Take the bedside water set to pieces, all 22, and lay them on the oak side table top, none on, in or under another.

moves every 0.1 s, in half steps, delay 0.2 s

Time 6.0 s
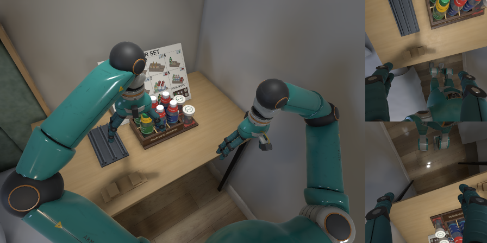C548 R559638341500600500403499474126t500425646i512574647m488574647e622615362 L477623341500600499596500527126t500575645i512426647m488426647e441600286

hold
R500496500 L500496500
R500488500e499490497 L501488498e502488497
R501476498e500478496 L501476498e503474495
R501466498e501466494 L501464498e503464495
R499458497502500501500e502458492 L500458500502500501500e505460496
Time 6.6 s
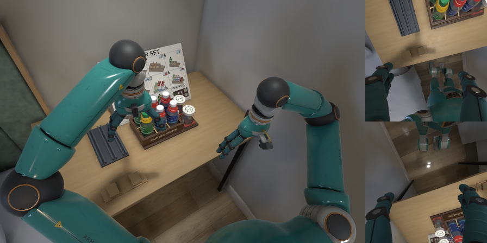C548 R559636341500600500403500474126t500425646i512574647m488574647e622614362 L477621341500600499596500527126t500575645i512426647m488426647e442599286

R498450499e501454491 L500450500e507458497
R500448500e499452490 L501446498e508456498
R500452500e501454491 L501452498e507456497
R500458500e502458492 L500458500e505458496
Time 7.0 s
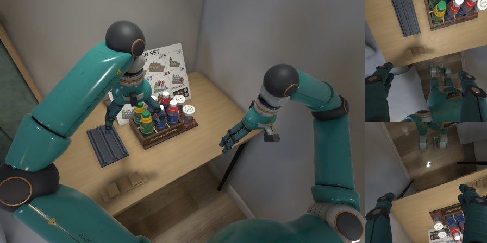C548 R559626341499600500403499474126t500425646i512574647m488574647e622605360 L477611341499600500596501527126t500575645i512426647m488426647e443590285

R500458500e502456492 L500458500e505458496
R501456498e502456492 L500456500e505456496
R501454498e502454492 L501454498e504456493
R501454498e503454490 L501454498e504456493
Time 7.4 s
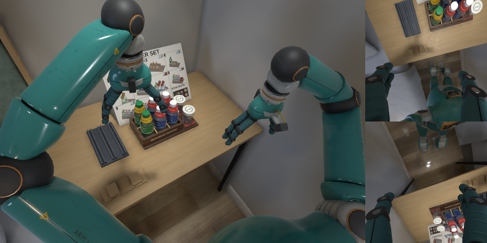C548 R559616340499600500403499474126t500425646i512574647m488574647e622595358 L477601340499600500596501527126t500575645i512426647m488426647e444580284

R501456498502500501500e503454490 L501454498502500501500e504456493
R500456500e503454488 L500454500e504456493
R500454500e503454488 L498454499e504456493
R501454498e501452487 L499454497e506454494
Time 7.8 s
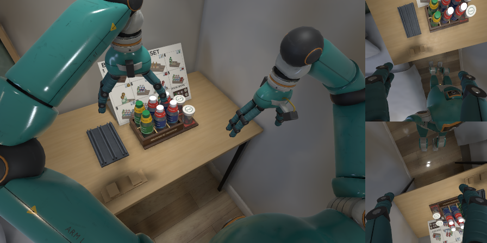C548 R559606340499600501403499474126t500425646i512574647m488574647e623585356 L477591340499600501596501527126t500575645i512426647m488426647e445570283

R501454498e502452485 L501454498e507454492
R501458498e503454483 L501456498e506456494
R500458500e504454481 L500456500e509458493
R499456502e503454479 L499458502e511458493
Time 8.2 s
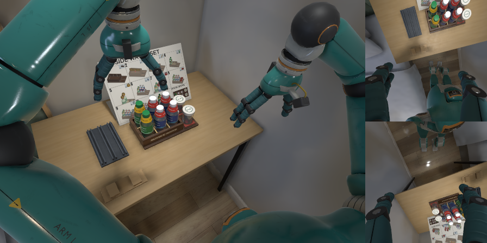C548 R559596340499600501403499474126t500425646i512574647m488574647e624575353 L477580340499600501596501527126t500575645i512426647m488426647e447560282

R499464502e503462479 L501466503e512464496
R498478503498500499500e506470478 L500480504e511468493
R499490506e505478480 L498492508498500499500e511476493
R499502506498500499500 L498504508
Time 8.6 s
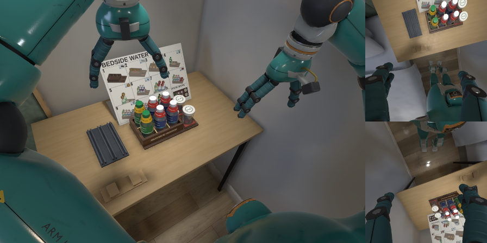C548 R559587340499600501403499474126t500425646i512574647m488574647e625566349 L477572340499600501596501527126t500575645i512426647m488426647e449551281

L499510506498500499500
R499502502
hold
hold
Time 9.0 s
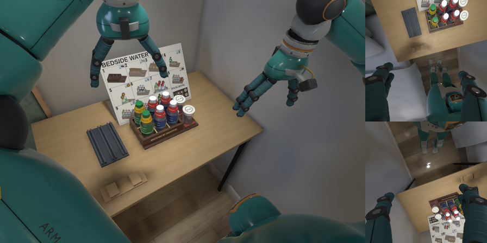C548 R559588341500600499403500474126t500425646i512574647m488574647e625564347 L477574342500600499596500527126t500575645i512426647m488426647e451549281

R500496496
R488490488504498505500
R460472458513490513500
R428448413526480523500e445460486
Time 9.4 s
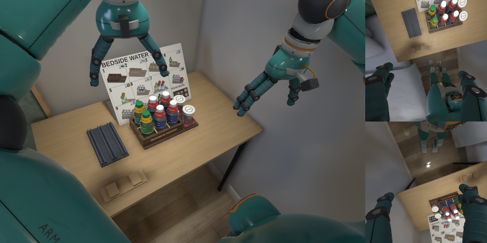C548 R559587341499600500403499474126t500425646i512574647m488574647e625564347 L477573341500600500596500527126t500575645i512426647m488426647e451548280

R410430362533472534500e425444474
R408426319534462544500e414434460 L498498496
R424434292532456547500e409428446
R450456286524454545500e413436439
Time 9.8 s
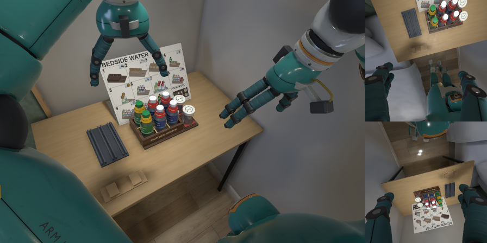C548 R542575319478596517411487457126t500425646i512574647m488574647e615556344 L477573341500600500596500527126t500575645i512426647m488426647e451548281

R478476307517456538500e427446438
R496490346510464527500e446458447
R504500407503476514500e466480468
R504500463500488507500
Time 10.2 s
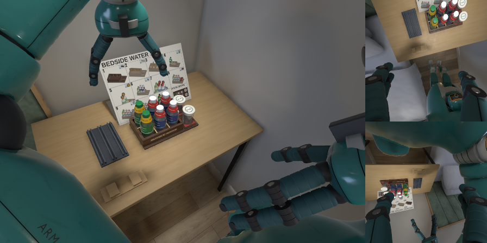C548 R533567276444580520436474428126t500425646i512574647m488574647e597541330 L477573341500600500596500527126t500575645i512426647m488426647e451548280

hold
hold
hold
hold
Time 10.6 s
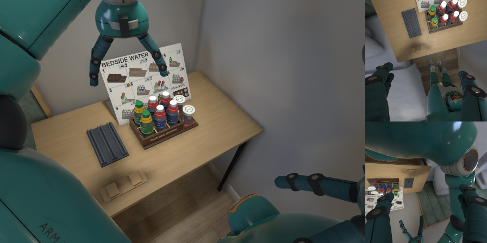C548 R533567267439577516443471423126t500425646i512574647m488574647e593539326 L477573341500600500596500527126t500575645i512426647m488426647e451548280

B504497501
R500500500 B511492504
B519486507
B527480510
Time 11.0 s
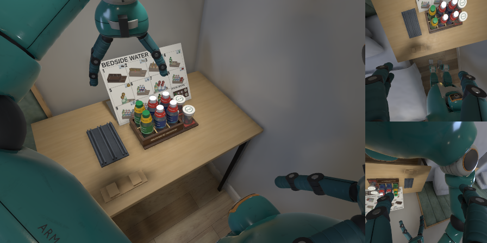C548 R534567268439578516443471423126t500425646i512574647m488574647e593539327 L477572341500600500596500527126t500575645i512426647m488426647e451548281

B534475512
B539471514
B543468515
B546466516
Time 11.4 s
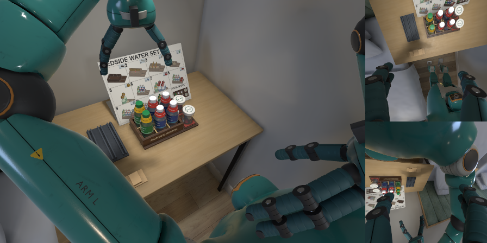C548 R539567282439578514445471421126t500425646i512574647m488574647e595539341 L480573354500600500595500530126t500575645i512426647m488426647e454548290

B548466517
B547467517
B545468516
B541470515
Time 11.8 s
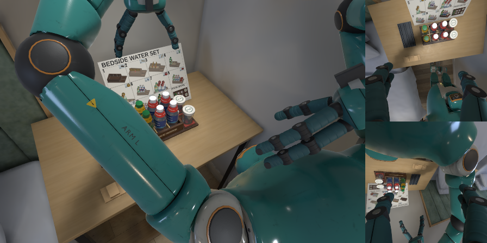C548 R546567304438578511450471419126t500425646i512574647m488574647e599539365 L483573373500600500594500535126t500575645i512426647m488426647e461548308

B536473513
B530477511
B523483508
B515489505
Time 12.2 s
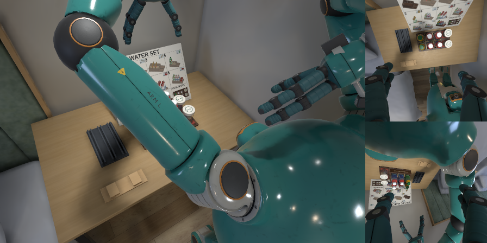C548 R551567324437578508453471417126t500425646i512574647m488574647e601539387 L485573390500600500592500539126t500575645i512426647m488426647e466548324

L497498495500500500500 B507495503
L498498493
hold
hold
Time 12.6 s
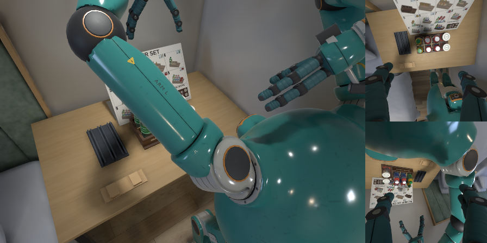C548 R552567330437578507454471416126t500425646i512574647m488574647e602539397 L485573395500600499591500540126t500575645i512426647m488426647e468548331

hold
hold
hold
hold
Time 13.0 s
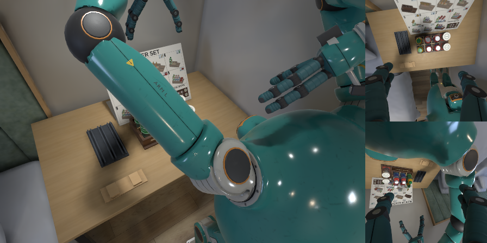C548 R552567329437578507454471416126t500425646i512574647m488574647e602539396 L485573395500600499592500540126t500575645i512426647m488426647e468548331

E500501
E503514
E508540
E514568
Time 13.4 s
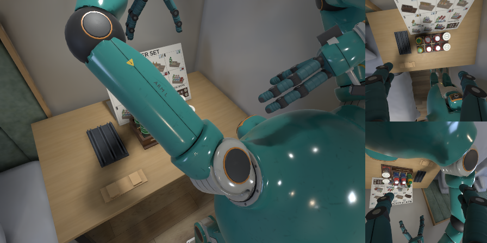C548 R552567329437578507454471416126t500425646i512574647m488574647e602539396 L485572394500600500592500540126t500575645i512426647m488426647e468548331

E516582
E515573
E509547
hold
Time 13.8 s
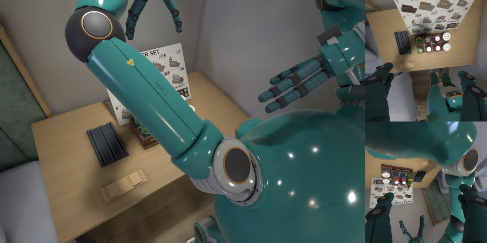C548 R552567330437578507454471416126t500425646i512574647m488574647e602539396 L485572395500600499592500540126t500575645i512426647m488426647e468548331

hold
hold
hold
hold
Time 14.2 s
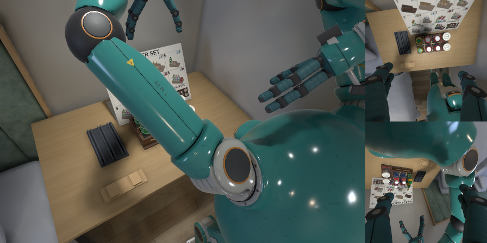C548 R552567330437578507454471416126t500425646i512574647m488574647e602539396 L485572395500600499592500540126t500575645i512426647m488426647e468548331

hold
L500502500
L497510503500496500500
L492526506500490500500
L488546510499480501500e485526508
L482566513497470500500e478538509
L478584515497464500500e470550502
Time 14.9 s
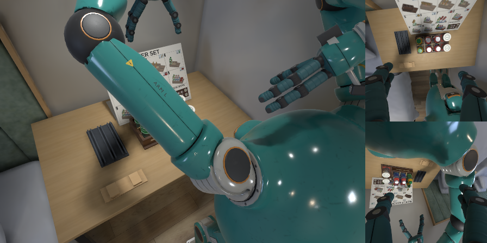C548 R552567329437578507454471416126t500425646i512574647m488574647e602539396 L485575395500600499590501543126t500575645i512426647m488426647e467549331

L478598512500458500500e466558498
L476610508500454500500e463566495
L479612502501452501500e464566488
L482614496501450501500e467564485
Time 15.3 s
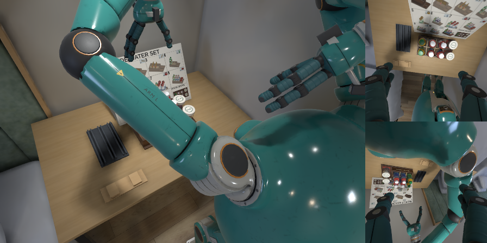C548 R552567330437578507454471416126t500425646i512574647m488574647e602539396 L480593398499600498576502566126t500575645i512426647m488426647e461560332

L484604491503452500500e470560480
L488598486501456499500e474556478
L492584485501460499500e480550481
L494566486503466500500e484540479
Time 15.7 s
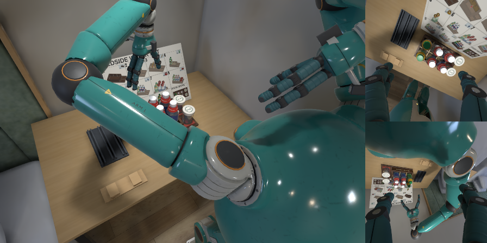C548 R552567330437578507454471416126t500425646i512574647m488574647e602539396 L476617397499600499547502588126t500575645i512426647m488426647e454574329

L495552487503474500500e488532483
L498534490500484500500e493520487
L500516494500492500500e497508494
hold
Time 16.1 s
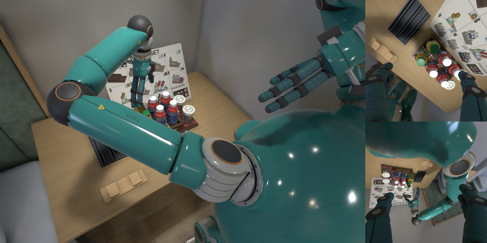C548 R552567330437578507454471416126t500425646i512574647m488574647e602539396 L475632394500600500523500597126t500575645i512426647m488426647e450583324

hold
R500500500
hold
L501508499t500492500i500509500m500509500
L503524494t500488500i500512500m500512500
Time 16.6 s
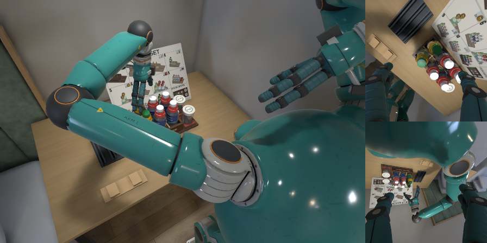C548 R552567330437578507454471416126t500425646i512574647m488574647e602539396 L475634393500600500520500598126t500575645i512426647m488426647e450584324

L501542490499502499500t500489500i500511500m500511500
L501552487t500491500i500511500m500511500
L502550489t500493500i500511500m500511500
L503538491t500494500i500511500m500511500
